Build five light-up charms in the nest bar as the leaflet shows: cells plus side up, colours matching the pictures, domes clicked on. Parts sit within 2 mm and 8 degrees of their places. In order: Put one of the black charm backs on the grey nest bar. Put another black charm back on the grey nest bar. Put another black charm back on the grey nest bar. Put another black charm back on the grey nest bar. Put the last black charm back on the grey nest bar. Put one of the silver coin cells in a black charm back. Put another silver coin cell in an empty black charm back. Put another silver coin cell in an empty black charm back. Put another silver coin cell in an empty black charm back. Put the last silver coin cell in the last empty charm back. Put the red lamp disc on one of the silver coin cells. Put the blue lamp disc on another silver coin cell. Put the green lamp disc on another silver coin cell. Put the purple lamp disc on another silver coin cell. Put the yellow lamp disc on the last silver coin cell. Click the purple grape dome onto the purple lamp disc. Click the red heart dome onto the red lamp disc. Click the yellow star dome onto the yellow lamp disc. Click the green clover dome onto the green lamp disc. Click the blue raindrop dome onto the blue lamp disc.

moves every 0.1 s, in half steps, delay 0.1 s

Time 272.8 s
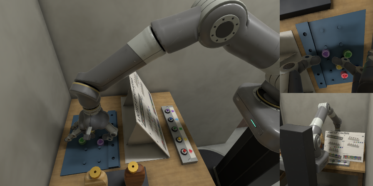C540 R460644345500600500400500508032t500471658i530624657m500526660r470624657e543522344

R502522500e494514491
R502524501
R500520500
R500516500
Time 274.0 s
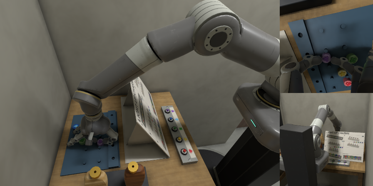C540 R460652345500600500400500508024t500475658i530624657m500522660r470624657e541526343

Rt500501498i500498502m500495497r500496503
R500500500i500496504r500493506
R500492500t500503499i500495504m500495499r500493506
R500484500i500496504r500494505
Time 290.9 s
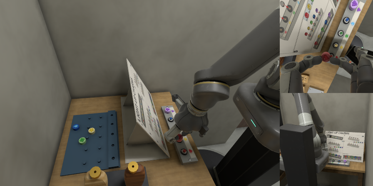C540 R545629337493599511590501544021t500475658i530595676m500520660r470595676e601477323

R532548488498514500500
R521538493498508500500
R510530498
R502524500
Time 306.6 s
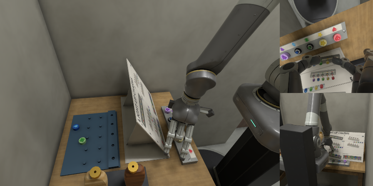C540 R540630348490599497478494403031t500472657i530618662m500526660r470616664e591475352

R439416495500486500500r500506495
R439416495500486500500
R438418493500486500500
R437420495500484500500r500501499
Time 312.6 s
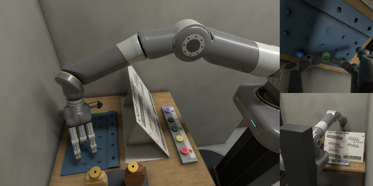C540 R440644346495599485550490414022t500475658i530598675m500521660r470598675e535539359

Ri500497501
R502498500
R504486501
R509470502
R517450502
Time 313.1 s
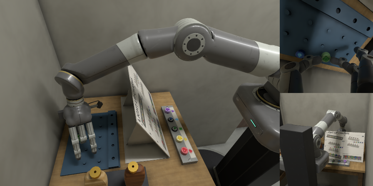C540 R440642346495599485550490414022t500475658i530594676m500521660r470595676e536538359

R526432504
R536416503
R542406504
R545402505
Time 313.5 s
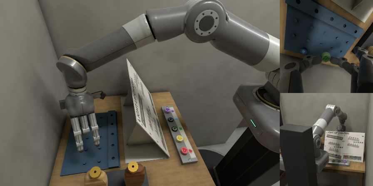C540 R445628347494599485550490414022t500475658i530594676m500521660r470595676e541523360

R548402509
R552404510e553424499
R556406509e557428496
R560408510
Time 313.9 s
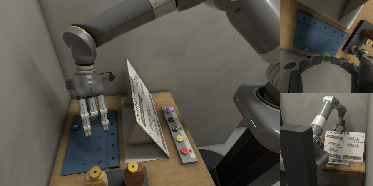C540 R456606349493599485550490414022t500475658i530594676m500521660r470595676e553504361

R565412512
R571418513
R578428515
R587444517501494498500
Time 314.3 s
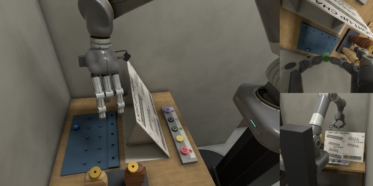C540 R471587351493599485550490414022t500475658i530594676m500521660r470595676e569488361

R596464519501490498500
R600492522501490496500
R600518522501490496500
R594542522501488498500
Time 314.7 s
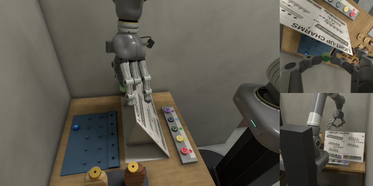C540 R492579355494599485555491417022t500475658i530594676m500521660r470595676e588476362

R589556519500488498500
R582566516500488498500
R578574515502488500500
R574578514502488500500
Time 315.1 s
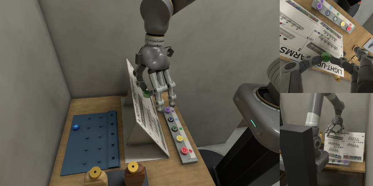C540 R512591359496599485562491422022t500475658i530594676m500521660r470595676e599472362

R571580513502488500500
R569582512502488500500
R566582510502488500500
R566582510502490500500
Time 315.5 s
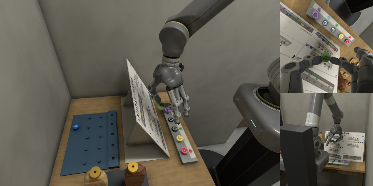C540 R528609362497599486569492428022t500475658i530594676m500521660r470595676e600472363

R564580509502490500500
R558572508500492500500
R549562506500494500500e471514532
R536550503502494500500e476514535
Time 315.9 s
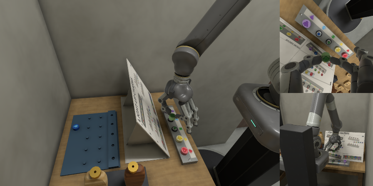C540 R542627364498599487575492434022t500475658i530594676m500521660r470595676e594474367

R523538502e479514530
R513530501
R504524499
R500514500
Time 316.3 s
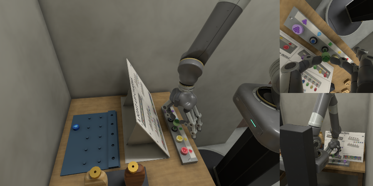C540 R548637364499599487576493436022t500475658i530594676m500521660r470595676e589478374

R498504500
hold
hold
R500508500500498502500
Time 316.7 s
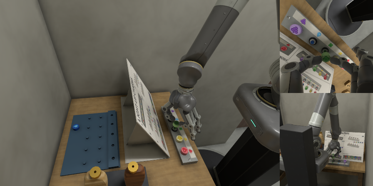C540 R548638364499599487576493436022t500475658i530594676m500521660r470595676e587479374

R500518500e486512518
R500524502500498500500e480516526
R499526502498496500500e475518523
R500522500e479516516
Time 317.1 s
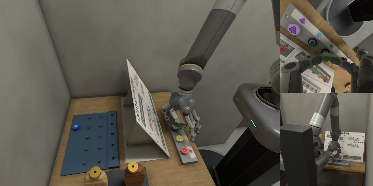C540 R548642364499599488577493437022t500475658i530594676m500521660r470595676e584481378

R500518500e484514510
R500514500e487510507
R500512500e488508503
R502512500e488508501
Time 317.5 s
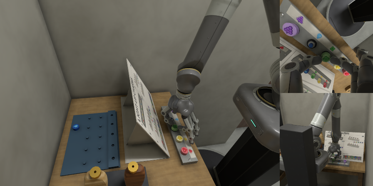C540 R547646364498599487578493438022t500475658i530594676m500521660r470595676e580484380

R502512500e488508501
R502516500e484512502
R502516500e484512504
R500508500e494506501
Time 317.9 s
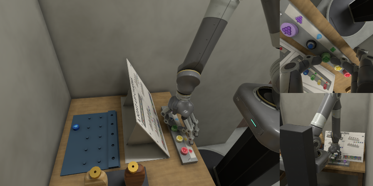C540 R547648364498599487578493438023t500475657i530594676m500521659r470595676e578485381

R500500500t500506498m500490497e502500500
R500498500t500502499m500496499e502498500
R500498500t500499500m500501500e502498500
Rt500498499m500502499e502500500
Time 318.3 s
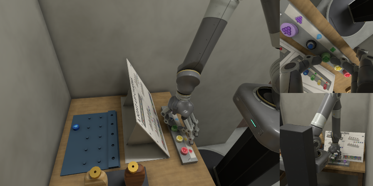C540 R547647364498599487578493438023t500475658i530594676m500521659r470595676e579485381

Rt500496500m500504500
Rt500497500i500507497r500507497
Ri500518490m500503501r500516491
R500498500i500520488r500517490
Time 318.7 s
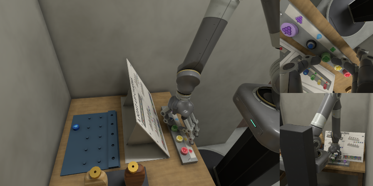C540 R547647364498599487578493438029t500472657i530598675m500524659r470599674e579485381

R500488500i500518488r500516490
R498476500i500512491r500512491
R492464500i500509493m500501500r500510492
R482454502r500508494
